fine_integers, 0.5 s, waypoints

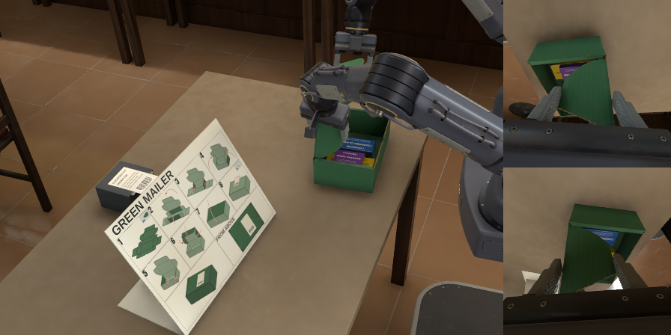R 508 -280 190, 0 43 -90, -98 -18 -8, 75. L 509 -18 189, 0 -43 -90, 98 -17 9, 76. Base. Camera 222 1169 1093, 30 -71 -64, -94 -33 -8
50797,-27976,19032,-21445,17528,3997,7532,50887,-1796,18905,21364,17610,-3925,7570,0,0,0

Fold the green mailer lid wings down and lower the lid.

50632,-26380,18714,-18064,19155,4266,7003,50580,-3253,18689,18010,19169,-4202,7046,-1,-10,1
